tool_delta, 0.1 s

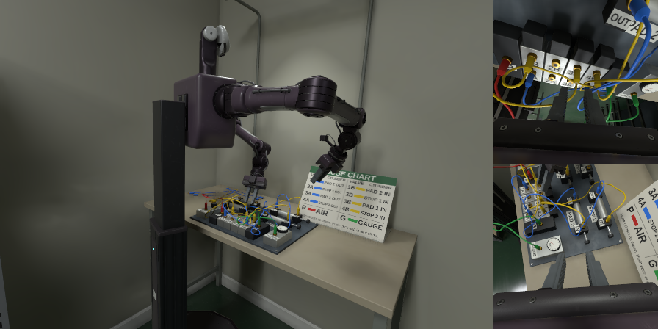R 291 214 985, -37 82 44, 76 0 65, 30. L 28 364 1136, -24 81 -53, 91 -1 -41, 24. Base. Camera 1339, 1 16 99, 100 -4 0

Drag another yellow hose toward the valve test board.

R500500500 L489489453499503509496 B500500500
